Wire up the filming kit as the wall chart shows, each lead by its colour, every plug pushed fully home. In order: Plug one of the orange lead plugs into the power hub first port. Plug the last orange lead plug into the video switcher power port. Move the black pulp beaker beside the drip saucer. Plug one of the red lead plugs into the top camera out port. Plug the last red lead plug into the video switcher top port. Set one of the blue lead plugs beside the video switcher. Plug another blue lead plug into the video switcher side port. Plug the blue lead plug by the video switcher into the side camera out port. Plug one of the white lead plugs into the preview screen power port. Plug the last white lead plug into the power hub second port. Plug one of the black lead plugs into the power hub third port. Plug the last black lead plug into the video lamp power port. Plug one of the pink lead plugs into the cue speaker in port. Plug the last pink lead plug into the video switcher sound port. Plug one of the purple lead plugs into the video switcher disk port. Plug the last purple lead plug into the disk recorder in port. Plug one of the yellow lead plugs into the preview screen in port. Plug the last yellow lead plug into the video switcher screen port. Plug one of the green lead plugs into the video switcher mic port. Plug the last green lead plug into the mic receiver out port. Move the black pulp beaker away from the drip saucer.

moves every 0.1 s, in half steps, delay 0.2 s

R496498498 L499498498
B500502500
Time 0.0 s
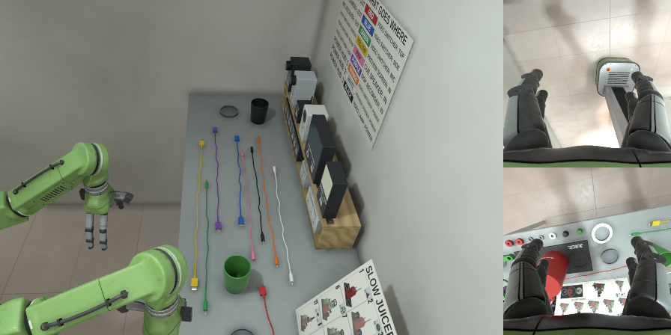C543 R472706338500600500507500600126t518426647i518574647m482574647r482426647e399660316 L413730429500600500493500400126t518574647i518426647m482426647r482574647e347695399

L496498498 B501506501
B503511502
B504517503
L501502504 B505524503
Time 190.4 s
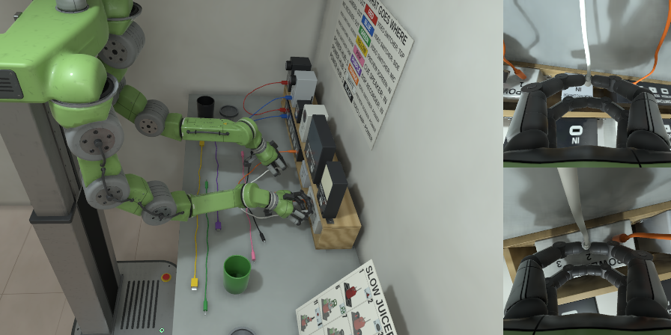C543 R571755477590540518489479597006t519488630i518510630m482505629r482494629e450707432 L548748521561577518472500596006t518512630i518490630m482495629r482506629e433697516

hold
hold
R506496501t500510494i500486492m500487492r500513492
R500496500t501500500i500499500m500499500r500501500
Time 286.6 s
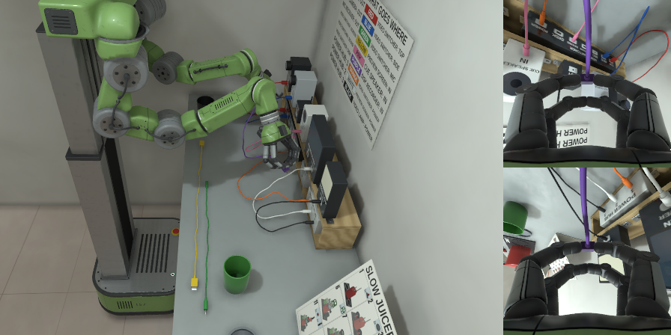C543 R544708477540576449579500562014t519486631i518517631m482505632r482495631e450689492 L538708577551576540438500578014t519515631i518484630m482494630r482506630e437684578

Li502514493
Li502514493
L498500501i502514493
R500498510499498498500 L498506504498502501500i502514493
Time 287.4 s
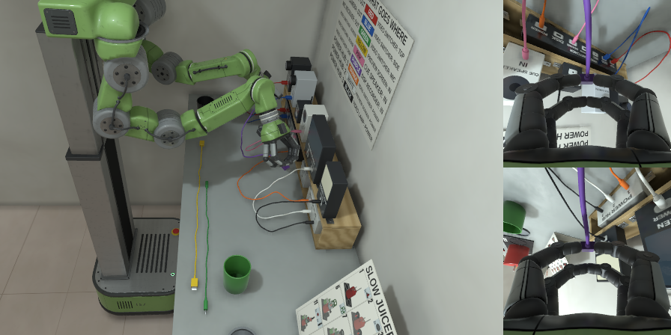C543 R544707480542575449577500563014t519486631i518517631m482505632r482495631e449690493 L538710578551577538440500580014t519515631i518484630m482494630r482506630e436685579

R501530584493472490500 L518588519499528498500t499490495i502516491m500513491r500487491
R498546574495468493500t499509494i500484491m500483488r500516489 L527590508503530493500t499489493i502518489m500516489r500484489
R492556563498464497500t499511493i500482489m500481486r500519486 L538586496507530485500t500487492i502521487m500518487r500482487
R491562554499464498500t500513492i500479487m500479484r500521484 L545578481510528479500t501485491i502523485m500520485r500480485
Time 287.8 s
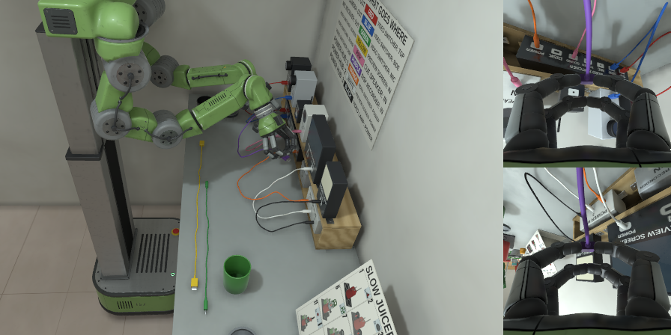C543 R546713498556569454563500577014t519486631i518517631m482505632r482495631e444694496 L542730582558578526458501591014t518515631i518484630m482494630r482506630e431693582

R495568549499464498500t500514491i500477485m500477481r500523482 L545566470509524474500t501484490i502525483m500522482r500478482
R502570552501464497500t500516489i500475483m500475479r500525479 L533558463507524471500t500483489i502526482m500523481r500477481
R510572554501464497500t500517489i500474482m500474478r500526479 L515556461505524472500i502526482
R516572555499466496500e492510496 L486550461503524479500i502526482e461538507
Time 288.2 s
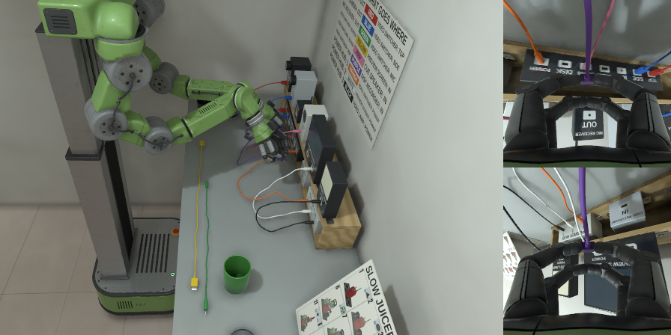C543 R546725509566568467544501590014t518486630i518517630m482505631r482495631e439698494 L551743578571568520473500596014t519514631i518484630m482494630r482506630e431698582

R522568553499468496500 L464542462501524487500i502526482
R522558546501474494500 L479538473502518492500i502526482
R521544534501480494500 L517530489t500484490i502525483m500522483r500478483
R516532523501486497500 L532524497499504498500t500488493i502520488m500517488r500483488
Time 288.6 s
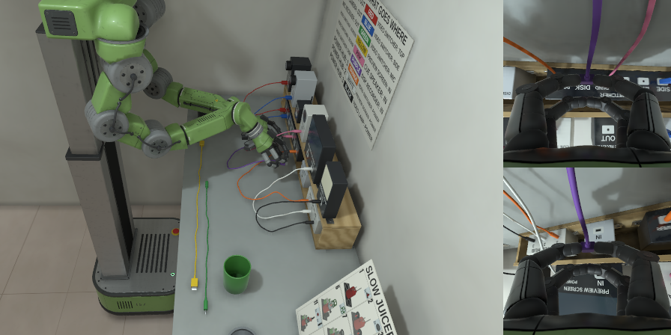C543 R550740521573566483522501597014t518487630i518517630m482505631r482495631e437701493 L548753570581558508490500599014t519514631i518484630m482494630r482506630e424705584

R513520513502490499500 L526514499t500489494i502518489m500516489r500484489
R506510505t500516489i499475483m500475479r500525480 L510506500t499487492i502521487m500518487r500482487
Rt500512492i499480488m500480485r500520485 Lt500488493i500517491m500516490r500485490
R496496501t501508495i499485492m500485490r500515490 Lt500491495i500514493m500512493r500488493
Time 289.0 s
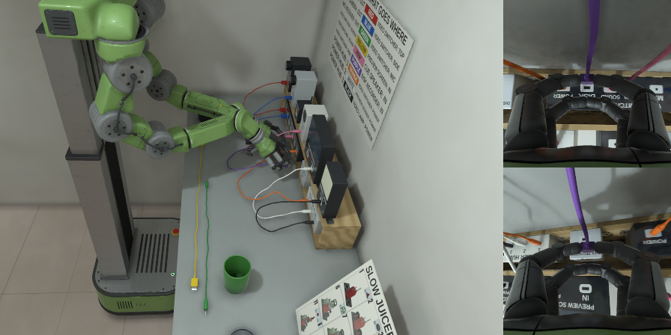C543 R554747526576565490513500599014t518487630i518517630m482505631r482495631e439703494 L554758569582557506492500600014t519514631i518484630m482494630r482506630e429706583

Rt501507496i499486493m500486491r500514491
Ri499487493
Ri499487493
hold
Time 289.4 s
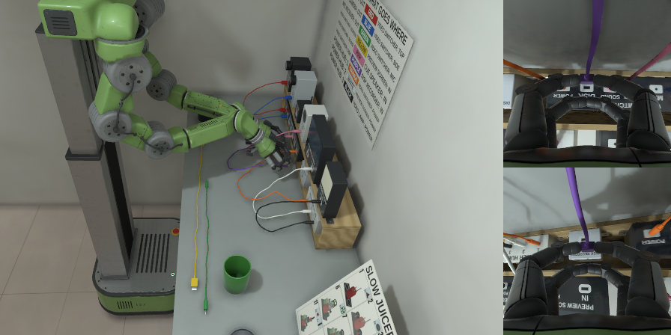C543 R553746526576564490513500599014t519486631i518516630m482505632r482495631e439703494 L553758569582557506492500600014t519515631i518484631m482494630r482506630e429706583

hold
hold
hold
L504494499
L513492501t500490495i500515493m500513492r500487492
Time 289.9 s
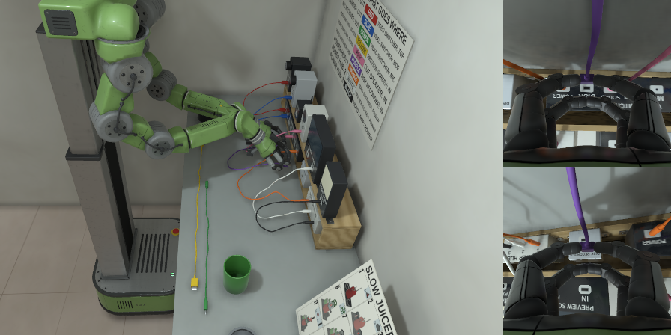C543 R553747526576564490513500599014t519486631i518517630m482505632r482495631e439703494 L554758569582557506492500600014t519515631i518484631m482494630r482506630e429706583

L521490503499498498500
L526490502
L520490501
L513492501
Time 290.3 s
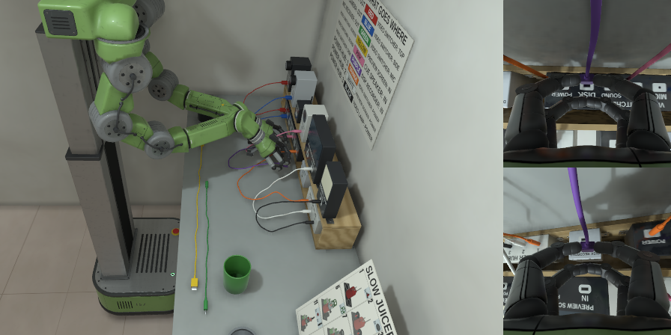C543 R553747526576564490513500599014t519486631i518517630m482505632r482495631e439703494 L556757570582556506492501600014t519514631i518484631m482494630r482506630e431706582

hold
hold
hold
L503500501497500499500
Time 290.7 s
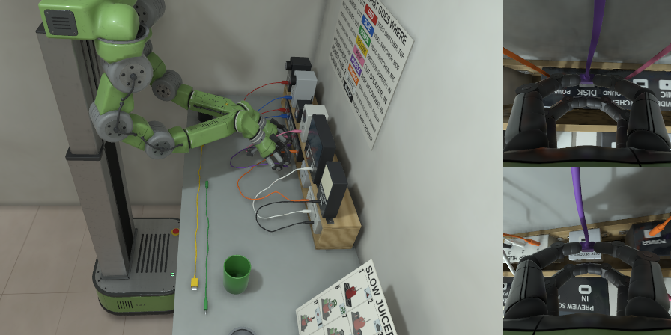C543 R553747526576564490513500599014t519486631i518517630m482505632r482495631e439703494 L560756570582556506492501600014t519514631i518484631m482494630r482506630e434705582

L507500500
L508500502497500499500
L507500500
L507500500
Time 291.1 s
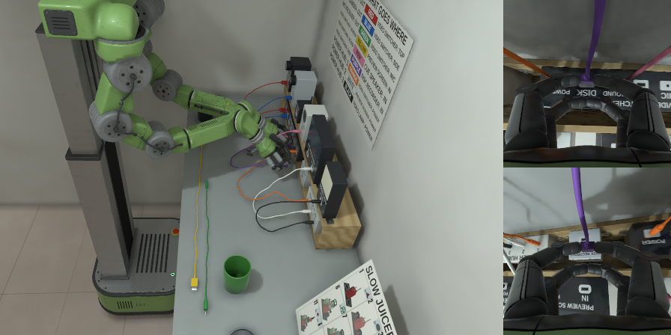C543 R553747526576564490513500599014t519486631i518517630m482505632r482495631e439703494 L561756570583556506492502600014t519514631i518484631m482494630r482506630e435705582

L507498500501500497500
L503496501502500492500
Re500510500 L502494499501500484500t500488493i500518490m500516489r500484489e497502499
L502494499501498480500t500487492i500521488m500518487r500482487
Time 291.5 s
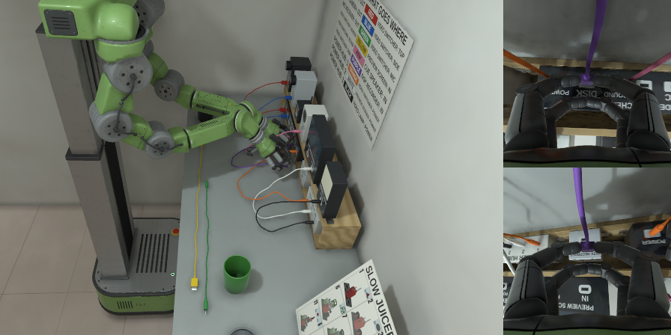C543 R553747526576564490513500599014t519486631i518517630m482505632r482495631e439703494 L562756570583556505492503600014t519514631i518484631m482494630r482506630e436705581

L502494499501500480500t500485491i500523486m500520485r500480485
L504492499501500484500t500483489i500525483m500523482r500477482
L506492501500500493500t500482488i500528481m500525480r500475480
L507492500t499481487i500529480m500526479r500474479
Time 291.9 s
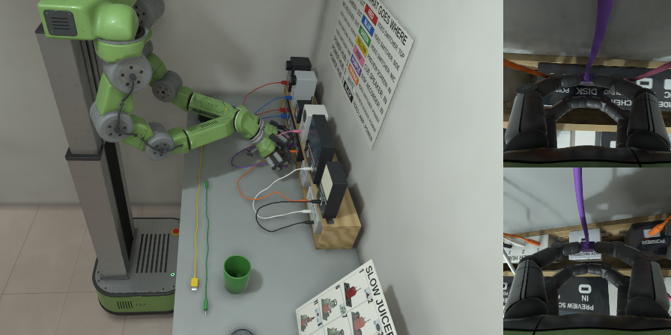C543 R553746526576564490513500599014t519486631i518517630m482505632r482495631e439704494 L562756570589546506492503600014t519514631i518484631m482494630r482506630e434707582

hold
hold
hold
L504494499503500498500
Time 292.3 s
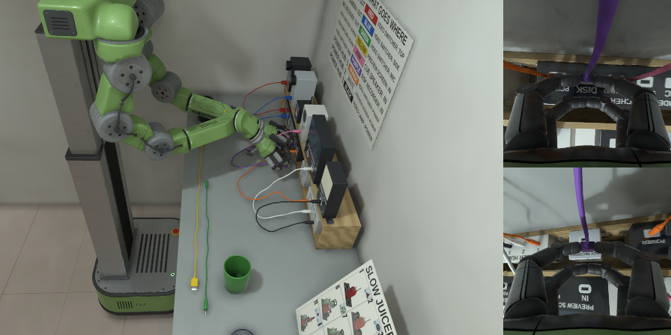C543 R553747526576564490513500599014t519486631i518517630m482505632r482495631e439704494 L563755570590544506492503600014t518514630i518484630m482495630r482505630e434708582

L506492498
L509492499504500499500
L511492498506500498500
L512492499
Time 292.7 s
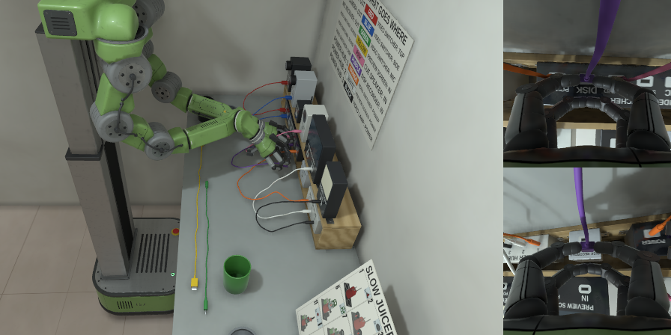C543 R553747526576564490513500599014t519486631i518517630m482505632r482495631e439704494 L563755570590544507492501600014t517514630i518484630m482495630r482505630e434708582

L514494500
L517494500
L519492499
hold
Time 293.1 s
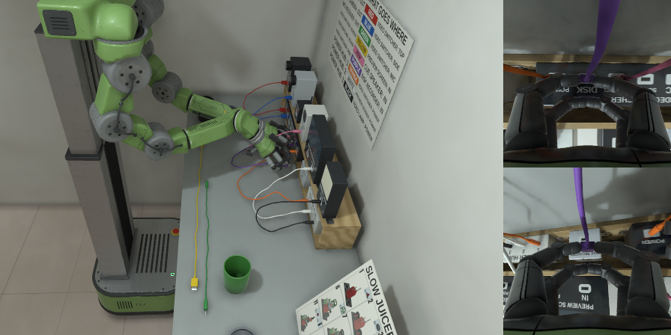C543 R553746526576564490513500599014t519486631i518517630m482505632r482495631e439704494 L563755570590544508492499600014t517514630i518484630m482495630r482505630e435708581

Ri499487493
Ri499487493 L517494500
Ri499487493
Ri499487493
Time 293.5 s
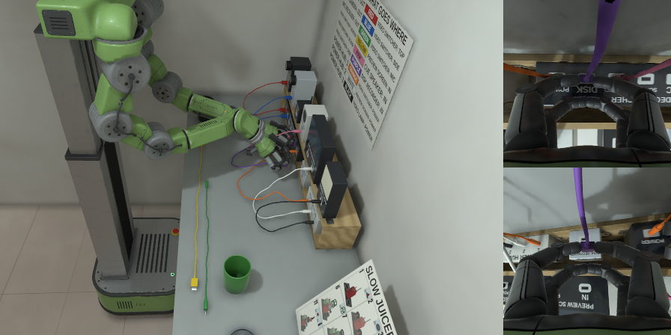C543 R553746526576564490513500599014t519486631i518517630m482505632r482495631e439704494 L563755570589544508492499600014t517514630i518484630m482495630r482505630e435708581

Ri499487493
Ri499487493
Ri499487493 L517494500496500498500
Ri499487493 L517494500493500497500
Ri499487493 L518494502492500496500
Ri499487493 L520494501
Ri499487493
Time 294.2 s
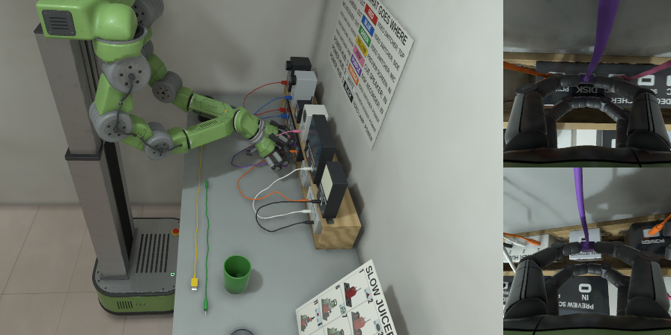C543 R553746526576564490513500599014t519486631i518517630m482505632r482495631e439704494 L563755570589544507492501600014t517514630i518484630m482495630r482505630e435707581

Ri499487493
Ri499487493 L516494499
Ri499487493
Ri499487493
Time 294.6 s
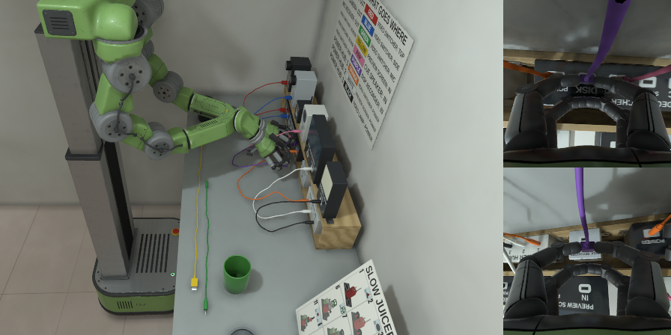C543 R553746526576564490513500599014t519486631i518517630m482505632r482495631e439704494 L564755571590544506492503600014t517514630i518484630m482495630r482505630e436707581

Ri499487493
Ri499487493
Ri499487493
Ri499487493 L513494498t501485492i500523487m500520486r500480486
Ri499487493 L506494498t500495498i500509497m500508496r500492496
Ri499487493 L498494497t500501500i500501500m500501500r500499500
Ri499487493 L496494498t500501500i500499500m500499500r500501500
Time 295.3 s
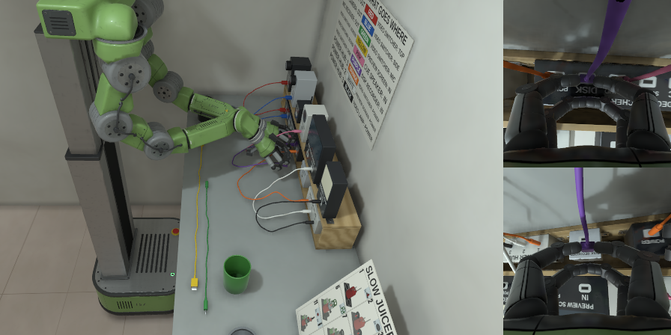C543 R553746526576564490513500599014t519486631i518517630m482505632r482495631e439704494 L564755571590544506492503600014t518514630i518484630m482495630r482505630e436707581

Ri499487493 Lt500501499i500498500m500499499r500501499
Ri499487493 Lt500502499i500497500m500498499r500502499
Ri499487493 Lt500503500i500496500m500497499r500503499
Ri499487493 Lt500503500
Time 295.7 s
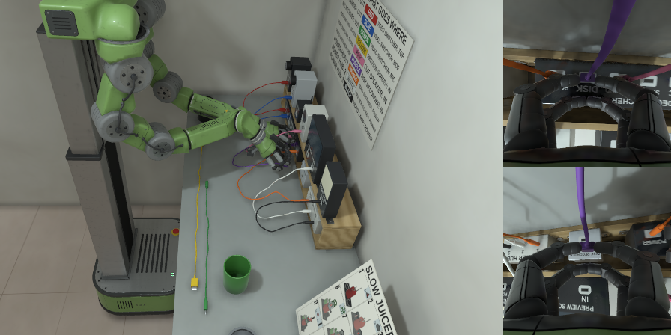C543 R554747526576565490513500599014t519486631i518517630m482505632r482495631e439704494 L564754570590543506492503600018t517517631i518483631m482493631r482507630e435707582

Ri499487493 Lt500501500m500499500r500501500
Ri499487493 Lt500498500
Ri499487493 Lt500497500
Ri499487493
Ri499487493 Li500499500
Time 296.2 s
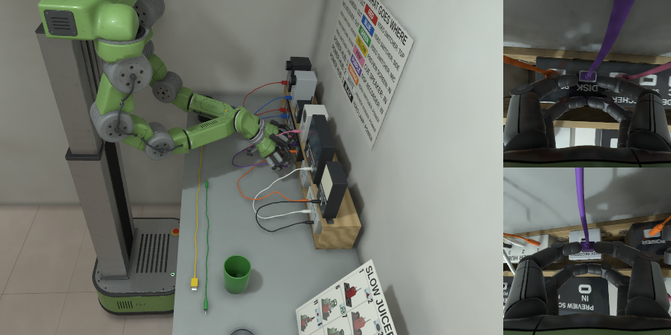C543 R553747526576564490513500599014t519486631i518517630m482505632r482495631e439704494 L564754570590543506492503600023t517519630i518480630m482490630r482509630e434708582

Ri498487493
R495502496499498498500i498487493 L490494500t500499499i500499500
R490504492499494496500i498487493 L479486497
R484512487500488493500i498487493 L459470497499500503500i500501500
R480518482500482493500i498487493 L446462498499502506500t500500501i500503500m500495500r500505500e447492512
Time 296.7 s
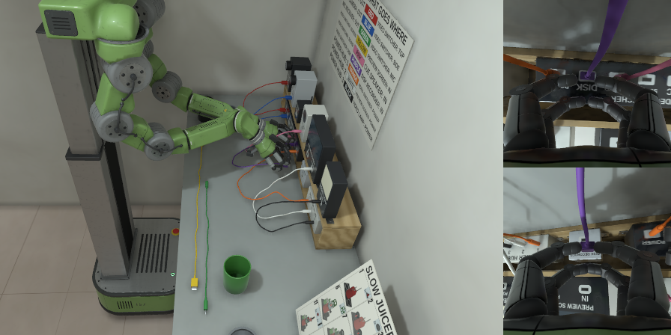C543 R553747526576564491512500599014t519486631i518517630m482505632r482495631e438704494 L563754570590543506492503600022t517517630i518479630m482490630r482509630e434707582

R490532478499478491500t500509495i498485492m500484490r500515490 L465486509500506517500i500504500m500493500r500507500e476488507
R507538478499478488500t500508496i498487493m500485491r500514491 L499514520501508526500t501500500
R523538484499484491500t500509495i498485492m500484490r500515490 L519504528499496523500t501500500
R533532492499490496500t500511494i498483490m500482487r500517488 L515478533500480517500
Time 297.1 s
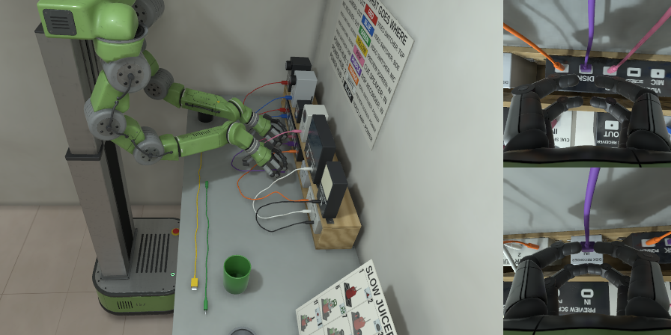C543 R551752522581559501499500600014t519486631i518516630m482505632r482495631e432706490 L555750571586551504494503600019t517517631i518482630m482486630r482514630e426706583

R530520499t500512492i499481488m500480485r500520485 L501446530500470507500
R517510500t500514491i499478486m500478482r500522483 L485428525503466501500
R503500501502500499500t499513492i499479487m500478484r500521484 L471418515503464498500
Rt499509495i499484491m500483489r500516489 L465412505503462498500
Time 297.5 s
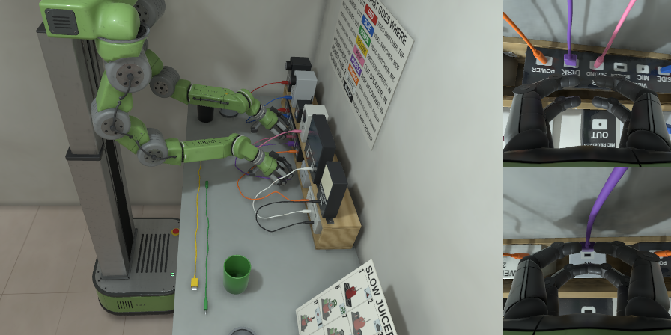C543 R558758521582557506492501600014t519486630i518517630m482505631r482495631e435707490 L557745578579559515480503598018t518517630i518483630m482484630r482516630e431703583

Rt499508496i499487493m500486491r500514491 L460410488503462501500
Rt500508496i498487493 L458412473499466503500
Ri498487493 L457420462497470507500
Ri498487493 L457428454498474508500
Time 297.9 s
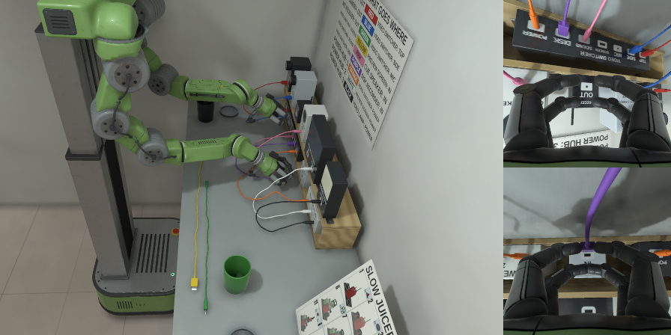C543 R557758521582557506492500600014t518486631i518517630m482505631r482495631e435707490 L550726578573558536455501590018t518517630i518483630m482484630r482516630e431699581

Ri498487493 L460438455497478507500
Ri498487493 L466452460497484507500
Ri498487493 L476468473497490507500
Ri498487493 L486480483498492504500
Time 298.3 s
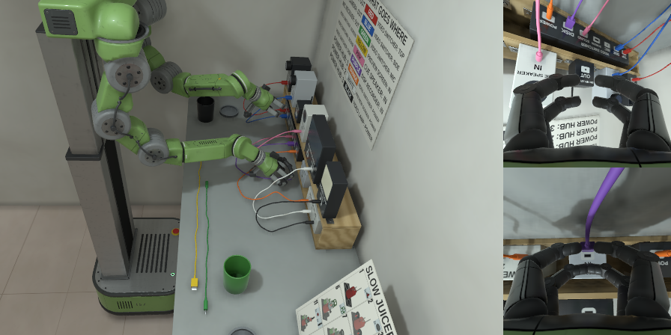C543 R558758521582557506492500600014t518486631i518517630m482505631r482495631e435707490 L541713569564562546441501581018t518517630i518483630m482484630r482516630e435694576

Ri498487493 L493490493
Ri498487493
Ri498487493
Ri498487493
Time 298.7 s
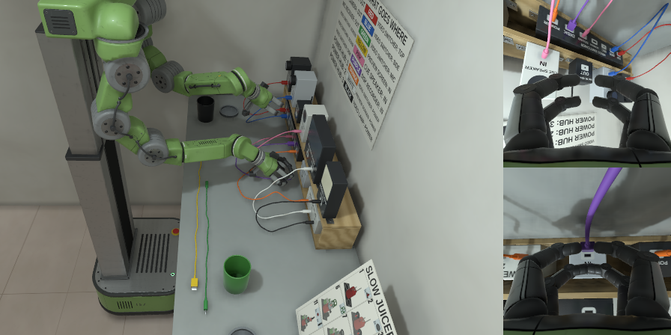C543 R558758521582557506492500600014t518486631i518517630m482505631r482495631e435707490 L539709566560564548438500578018t518517630i518483630m482484630r482516630e437691574

Ri498487493
Ri498487493
Ri498487493 L497500499
Ri498487493
Ri498487493
Ri498487493
R500496500t500508495i498486492m500485490
R507492500500498500500i498486492
R514490500499496498500t500509495i498486492
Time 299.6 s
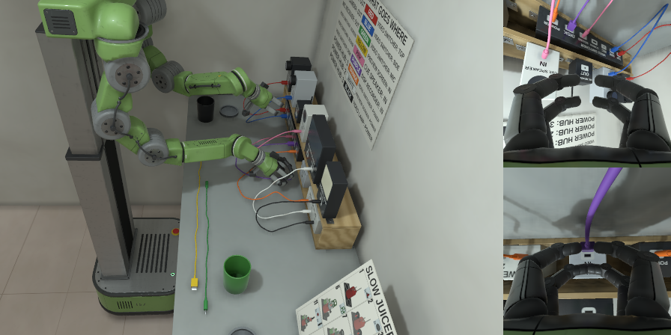C543 R558758521582557506492500600014t518486631i518517630m482505631r482495631e435707490 L539710566560564548438500578018t518517630i518483630m482484630r482516630e437691574

R523488501501496497500i498486492
R523488501502496499500i498486492
R517492500i498486492
R510496500i497486492
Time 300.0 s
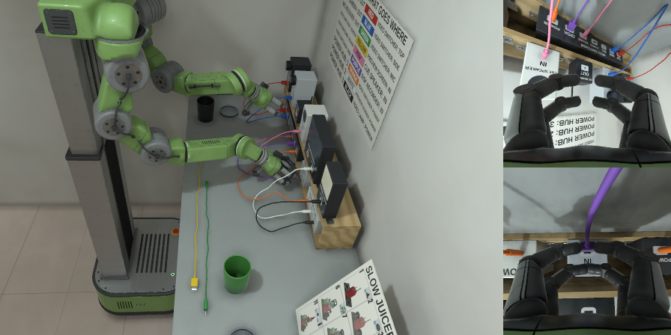C543 R562756521583556508490500600014t518486631i518516630m482505631r482495631e438707491 L539710566560564548438500578018t518517630i518483630m482484630r482516630e437691574

Ri497486492
Ri497486492
Ri497486492
Ri497486492
Ri497486492
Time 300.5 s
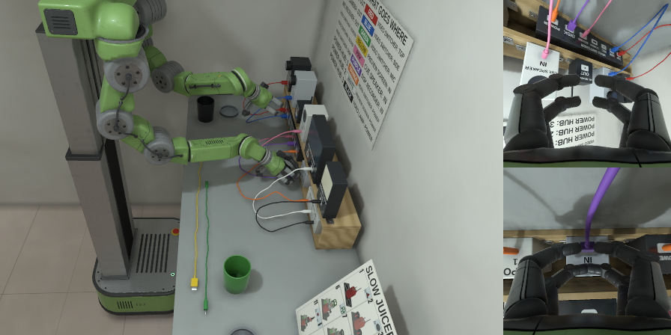C543 R564756521582556509489500599014t518486631i518516630m482505631r482495631e440706491 L539709566560564548438500578018t518517630i518483630m482484630r482516630e437691574

Ri497486492
R500498500i497486492
R503500501i497486492
R507500500i497486492
R508498502i497486492
R508496502i497486492
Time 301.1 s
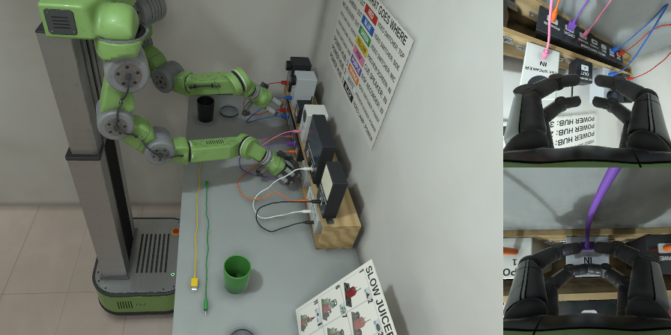C543 R564756521582556509489500599014t518486631i518516630m482505631r482495631e441706492 L539710566560564548438500578018t518517630i518483630m482484630r482516630e437691574

R508498502i497486492
R506498501502500492500i497486492
R503494501503500476500i497485492m500483489r500516490
R503492501502500472500t500511493i497482490m500481486r500518487
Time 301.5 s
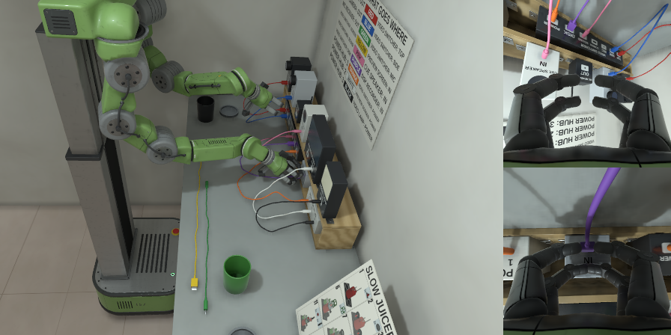C543 R566756521583556509489500599014t518486630i518517630m482505631r482495631e443706492 L539709566560564548438500578018t518517630i518483630m482484630r482516630e437691574

R504492502502500482500t500513492i497479488m500478484r500521484
R507492503t500515491i497477486m500476482r500523482
Rt501516490i497475484m500474479r500525480
Rt501518488i497472481m500472476r500527477
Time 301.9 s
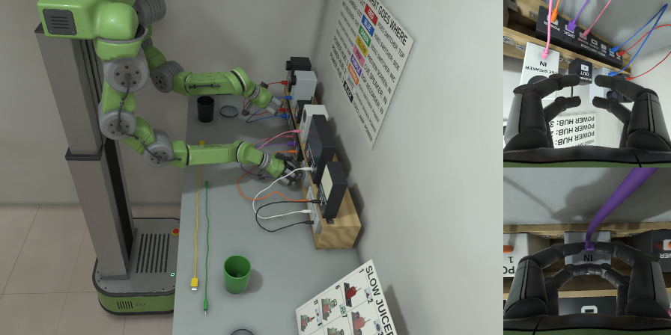C543 R566755521589544510489500599014t518486630i518517630m482505631r482495631e440709491 L538709566560564548438500578018t518517630i518483630m482484630r482516630e437691574

Ri497472481 L498498501
Rt499518489i497472482
Ri497472481
Ri497472481
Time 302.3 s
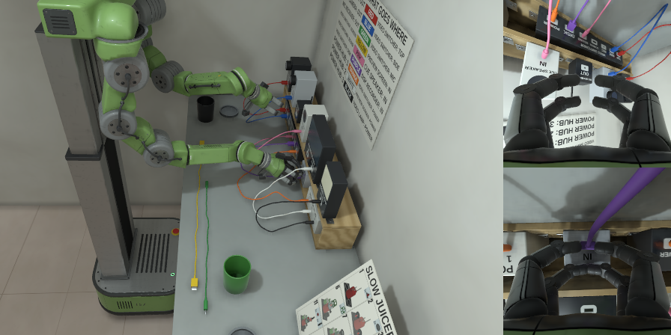C543 R567755521589544510489500599014t520486630i518517630m482505631r482495631e440709491 L538709566560564548438500578018t518517630i518483630m482484630r482516630e437691574

Ri497472481
Ri497472481
R504496502499500498500i497472481
R507496503496500498500i497472481
R509496503493500497500i497472481
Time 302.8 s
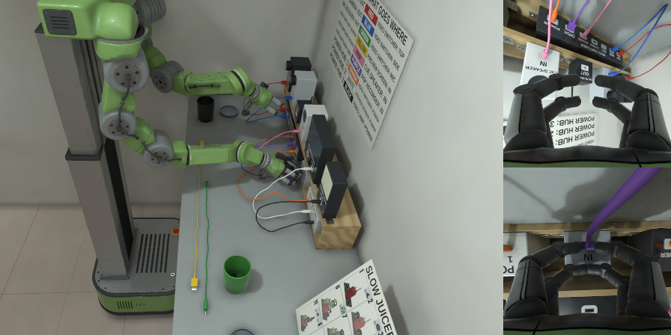C543 R567755521589544510489500599014t519486630i518517630m482505631r482495631e440709491 L538709566560564548438500578018t518517630i518483630m482484630r482516630e437691574

R509494503i497472481
R512494504496500498500i497472481
R514494503i498472481
R516494501i498472481
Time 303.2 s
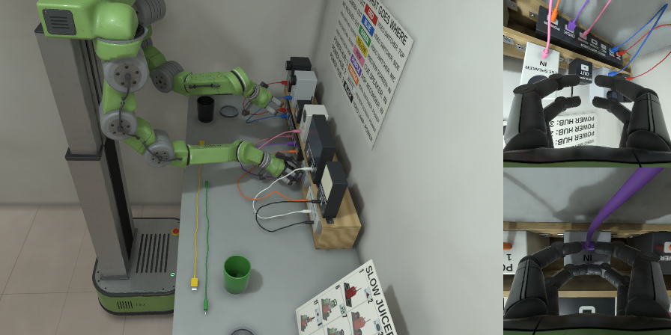C543 R567755521590544508489503599014t519487630i518517630m482505631r482495631e441709492 L538709566560564548438500578018t518517630i518483630m482484630r482516630e437691574

R518492502i498472482
R521492503i498472482
R521492503
R521492503
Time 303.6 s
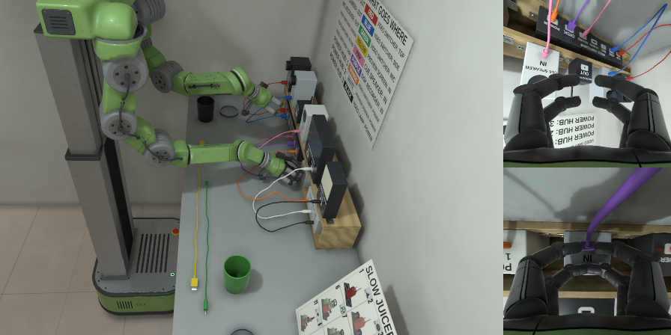C543 R567755521589544508489505599014t519487630i518517630m482505631r482495631e441709492 L538709566560564548438500578018t518517630i518483630m482484630r482516630e437691574

hold
hold
R506496501t499516489i500475484m500475480r500525480
R500496500t500508495i500487494m500487492r500513492
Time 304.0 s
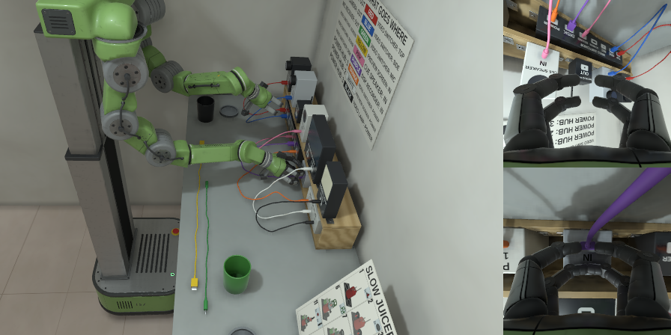C543 R568755521590544508489505599014t519487630i518517630m482505631r482495631e442709492 L538709566560564548438500578018t518517630i518483630m482484630r482516630e437691574

R498496501t501500500i500499500m500499500r500501500
Rt500499500i500501500m500501500r500499500
Rt500498500i500502500m500501500r500499500
Rt500498500i500502500m500501499r500499499
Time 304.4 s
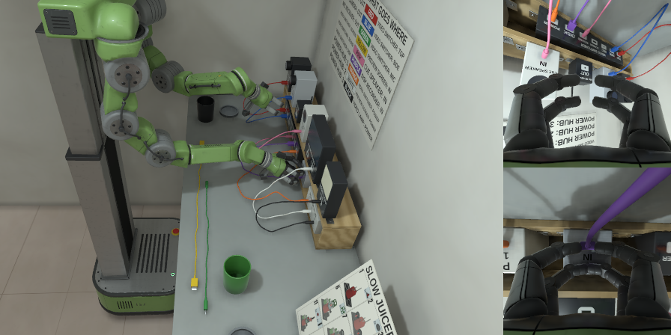C543 R568755522590543508489504599015t519486630i518517630m482506631r482495631e441709492 L539709566560564548438500578018t518517630i518483630m482484630r482516630e437691574

Rt500496500i500503500m500503500r500497500
Rt500496500i500504500m500509499r500491499
Rt499498500i500502500m500510500r500490500
Rt499501500i500499500m500509500r500490500
